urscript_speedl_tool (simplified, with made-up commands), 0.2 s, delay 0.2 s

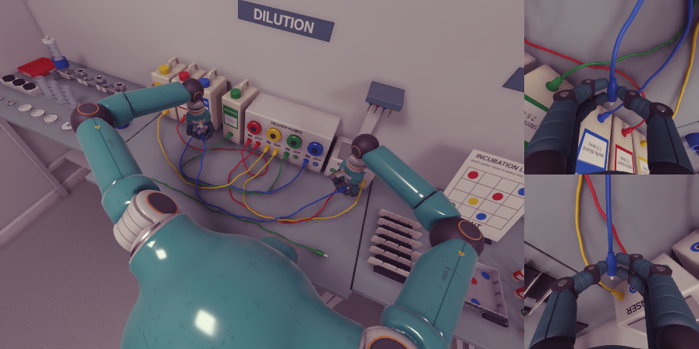R 345 696 540, 9 99 12, -42 -7 91, 8, tips 0 -13 144, 12 13 146, -12 12 146. L -183 693 769, 1 98 19, -95 7 -32, 9, tips 0 14 145, 12 -12 147, -12 -11 146. Base. Camera 784, 6 76 64, 100 -8 0

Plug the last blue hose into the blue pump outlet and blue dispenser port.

right: speedl(in_tool([-0.030, -0.008, 0.009, -0.13, 0.05, -0.59]), a=5)
right: rq_move(255)
right: set_thumb([0.000, 0.000, 0.000])
right: set_index([0.000, 0.000, 0.000])
right: set_middle([0.000, 0.000, 0.000])
left: speedl(in_tool([0.149, -0.263, -0.003, 0.11, 0.02, 0.60]), a=5)
left: rq_move(255)
left: set_thumb([0.000, 0.000, 0.000])
left: set_index([0.000, 0.000, 0.000])
left: set_middle([0.000, 0.000, 0.000])
set_base([0.000, 0.000, 0.00])
